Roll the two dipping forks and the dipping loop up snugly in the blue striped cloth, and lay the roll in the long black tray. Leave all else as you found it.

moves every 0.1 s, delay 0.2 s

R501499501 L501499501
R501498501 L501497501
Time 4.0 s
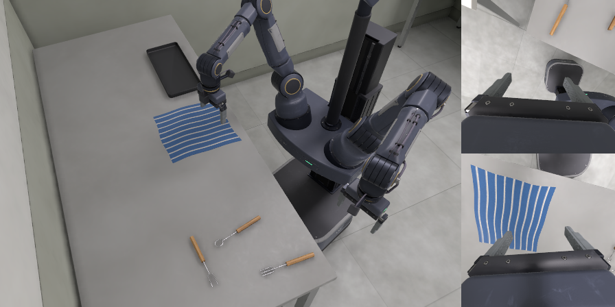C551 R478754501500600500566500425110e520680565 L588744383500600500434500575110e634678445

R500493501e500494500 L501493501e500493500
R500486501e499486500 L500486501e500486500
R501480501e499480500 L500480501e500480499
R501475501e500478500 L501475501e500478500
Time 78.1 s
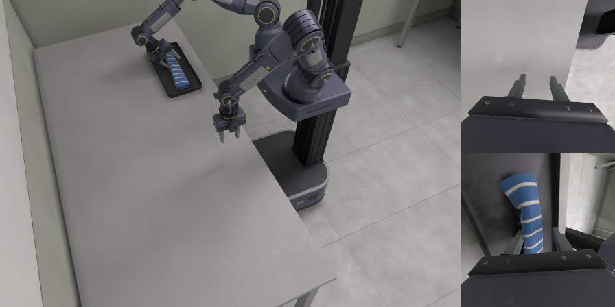C551 R424788624552582523575443533060e456700637 L494766479500600500592500538050e548650481

R483489492
R484483492500500501500
R490478495497500506500
R495473498495500512500e510467520
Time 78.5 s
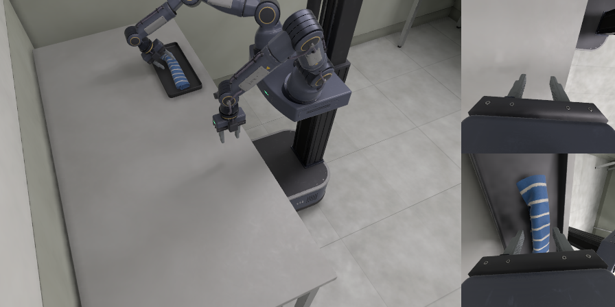C551 R418787621553582523575443533060e454704630 L493766479500600500592500538050e548650481

R499469500494500515500
R499470499493500515500
R498469498493500515500
R497470498493500514500
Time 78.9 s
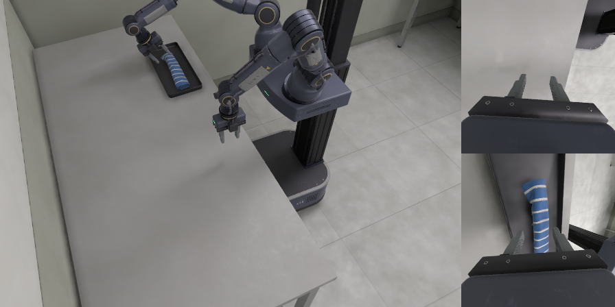C551 R414776619541590518582455536060e458693636 L494766479500600500592500538050e548650481

R497468498493500514500
R498471499494500513500
R500482499496500508500
R501493500
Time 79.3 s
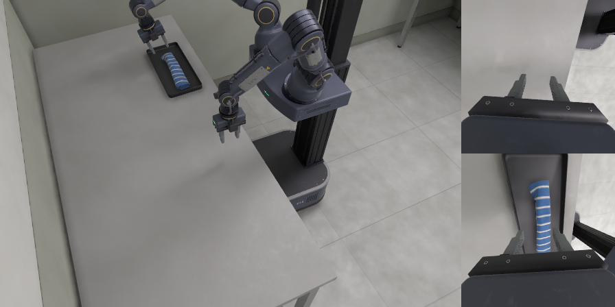C551 R412763619520598509589478540060e467677644 L493766479500600500592500538050e548650481

hold
hold
hold
R501499500500500501500
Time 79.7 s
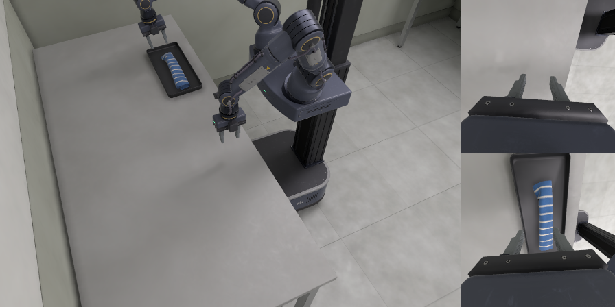C551 R412758618513599506590486540060e471673647 L493766479500600500592500538050e548650481

hold
hold
hold
hold
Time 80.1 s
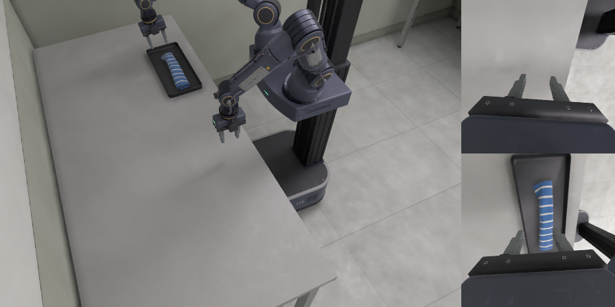C551 R412758618512599505591486540060e471672647 L493766479500600500592500538050e548650481

hold
hold
hold
hold
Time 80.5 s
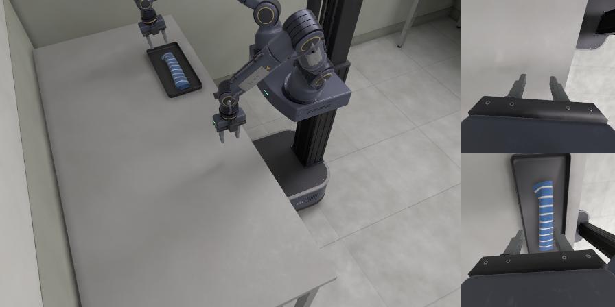C551 R412758618512599505591486540060e471672647 L493766479500600500592500538050e548650481

hold
hold
